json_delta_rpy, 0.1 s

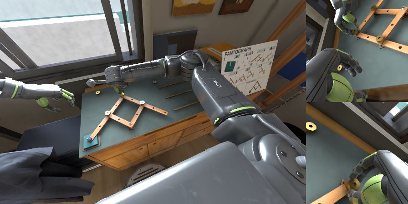R 554 -5 60, 0 0 -100, 99 -13 0, 19, tips 14 27 124, 24 60 125, 7 62 125, -10 42 56, -22 42 51. L 488 244 133, 0 0 -100, -34 94 0, 36, tips 14 -22 124, 23 -73 126, 6 -72 125, -10 -40 66, -21 -39 60. Base. Head -21 51. Camera 94 -26 502, 58 -23 -78, -36 -93 0

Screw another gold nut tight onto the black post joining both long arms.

{"right": {"position": {"x": 0.4, "y": -0.3, "z": 0.0}, "rotation": {"roll": 0.0, "pitch": 0.0, "yaw": -7.0}, "grip": 0.04, "thumb": {"thumb_x": 0.9, "thumb_y": 0.0, "thumb_z": 0.0}, "index": {"index_x": -0.2, "index_y": -1.1, "index_z": -0.6}}}
